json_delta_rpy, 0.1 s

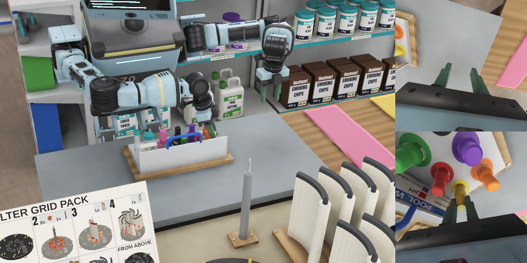R 456 191 85, 16 28 -95, -87 50 0, 20. L 411 428 170, 0 0 -100, -1 100 0, 45. Base. Camera 1914 -424 1142, -78 30 -55, 34 94 2

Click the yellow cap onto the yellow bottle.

{"right": {"position": {"x": 0.0, "y": 0.0, "z": 7.0}, "rotation": {"roll": 0.0, "pitch": -0.1, "yaw": 0.0}, "grip": 0.12}}
